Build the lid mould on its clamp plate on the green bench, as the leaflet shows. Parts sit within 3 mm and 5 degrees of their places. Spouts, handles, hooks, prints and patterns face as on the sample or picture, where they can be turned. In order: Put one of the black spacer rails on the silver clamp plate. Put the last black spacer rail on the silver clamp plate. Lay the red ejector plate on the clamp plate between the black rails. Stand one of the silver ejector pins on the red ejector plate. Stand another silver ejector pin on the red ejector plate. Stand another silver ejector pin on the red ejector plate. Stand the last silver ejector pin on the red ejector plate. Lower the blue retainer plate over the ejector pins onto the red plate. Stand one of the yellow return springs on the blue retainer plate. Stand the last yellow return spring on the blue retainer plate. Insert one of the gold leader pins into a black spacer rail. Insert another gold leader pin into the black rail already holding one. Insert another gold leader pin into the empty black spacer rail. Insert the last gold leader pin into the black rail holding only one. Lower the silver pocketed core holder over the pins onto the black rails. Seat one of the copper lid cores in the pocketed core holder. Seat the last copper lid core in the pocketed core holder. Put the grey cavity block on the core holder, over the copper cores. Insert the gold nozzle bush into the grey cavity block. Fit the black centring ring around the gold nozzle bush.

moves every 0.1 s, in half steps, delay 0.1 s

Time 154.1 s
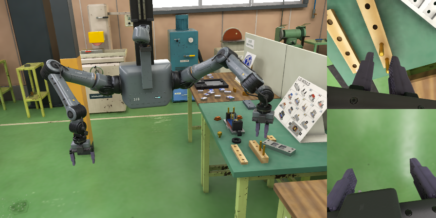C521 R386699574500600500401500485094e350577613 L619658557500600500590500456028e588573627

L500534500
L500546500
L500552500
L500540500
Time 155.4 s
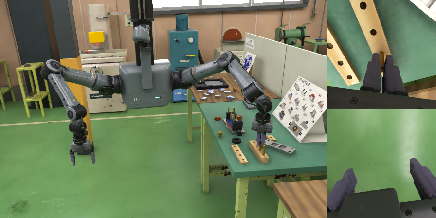C521 R386699574500600500401500485094e350577613 L619671557500600500590500456009e591578626

hold
L500498500
L500488500
L500476500
L502466499
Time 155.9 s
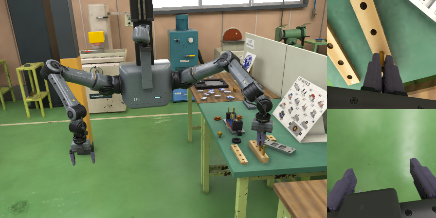C521 R386699574500600500401500485094e350577613 L619669557500600500590500456009e590577626

L500460500
L496460511
L493466526
L490470552
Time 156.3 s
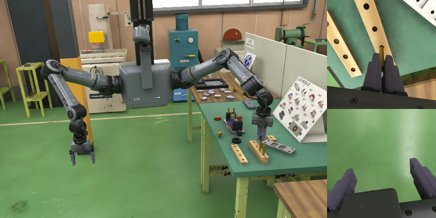C521 R386699574500600500401500485094e350577613 L619661558500600500590500456009e590572630

L486472572
L481476592
L477480603
L475482607
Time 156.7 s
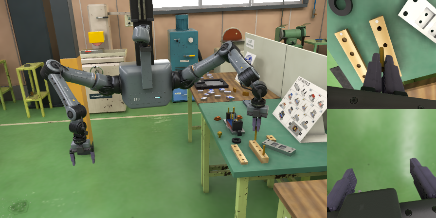C521 R386699574500600500401500485094e350577613 L615655576500600500590500456009e598566651

L475484607
L475486607e512490605
L477490606e494478602
L475492607e488480601
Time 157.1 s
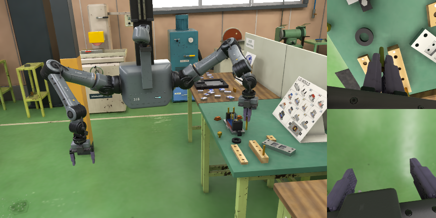C521 R386699574500600500401500485094e350577613 L610652599500600499590499456009e601564675

L475496607e490494603
L479500596
L484502582
L488506558
